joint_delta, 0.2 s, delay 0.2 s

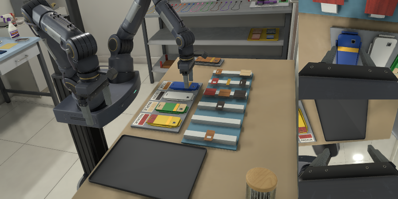R joints 8 2 -23 90 -17 78 -29, 340 -466 228, 0 0 -100, 1 -100 0, 110. L joints -16 38 -1 101 -25 49 33, 460 113 38, 0 0 -100, 1 -100 0, 67. Torso joints 483. Base. Camera 866 -1118 712, -40 77 -50, 91 38 -14

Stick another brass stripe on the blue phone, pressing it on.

L500498501497502508498446 B500500500
